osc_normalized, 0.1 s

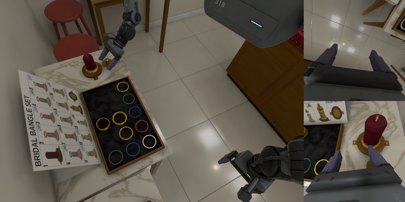R 360 -460 83, 75 -7 -66, -9 -100 0, 77. L 376 326 228, 3 -4 -100, -12 -99 3, 94. Base. Camera 643 169 829, -37 -33 -87, -73 68 5

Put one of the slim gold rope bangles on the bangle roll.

[-0.011, 0.098, -0.014, 0.003, 0.014, 0.110, -0.63, 0.000, 0.000, 0.000, 0.000, 0.000, 0.000, -1.00, 0.000, 0.000, 0.000]
